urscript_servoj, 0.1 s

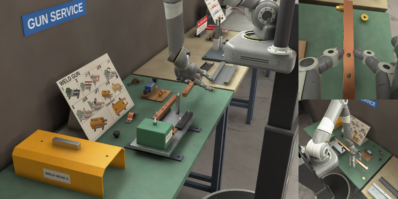R joints -31 58 -14 128 -77 35 -105, 397 -91 106, 0 -68 -73, -99 -9 8, 16, tips 0 -20 175, 30 94 177, 0 19 178, -30 107 171. Torso joints 996. Base. Camera -301 1595 851, 45 -79 -42, -87 -49 0
servoj([-0.5428, 1.0103, -0.2431, 2.2411, -1.3377, 0.6103, -1.8338])
rq_move(229)
set_thumb([0.000, -0.020, 0.175])
set_index([0.030, 0.094, 0.177])
set_middle([0.000, 0.019, 0.178])
set_ring([-0.030, 0.107, 0.171])
set_torso([0.996])
set_base([0.000, 0.000, 0.0000])

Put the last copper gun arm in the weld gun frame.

servoj([-0.5430, 0.9372, -0.2050, 2.2564, -1.2782, 0.6802, -1.9215])
rq_move(254)
set_thumb([0.000, 0.001, 0.166])
set_middle([0.000, -0.010, 0.164])
set_ring([-0.030, 0.108, 0.170])
set_base([0.000, 0.000, 0.0003])
